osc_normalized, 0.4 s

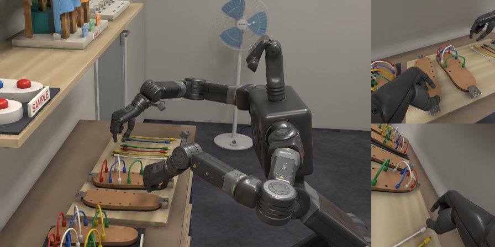R 604 -116 107, 24 7 -97, 78 58 24, 10, tips 15 29 124, 15 64 126, 6 44 74, -10 40 66, -21 39 59. L 462 216 87, -7 -47 -88, -99 15 0, 10, tips 15 -29 124, 15 -64 125, 7 -44 74, -10 -41 66, -21 -39 60. Base. Camera 469 1746 911, -6 -93 -37, -100 5 3

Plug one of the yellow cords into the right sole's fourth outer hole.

[0.005, -0.108, -0.065, -0.249, -0.183, 0.336, 0.79, 0.000, 0.000, 0.000, 0.000, 0.000, 0.000, 0.000, 0.000, 0.000, 0.000, 0.000, 0.000, 0.000, 0.000, 0.000, -0.002, -0.001, 0.001, 0.000, 0.000, 0.000, 0.78, 0.000, 0.000, 0.000, 0.000, 0.000, 0.000, 0.000, 0.000, 0.000, 0.000, 0.000, 0.000, 0.000, 0.000, 0.000, 0.000, 0.000, 0.000]
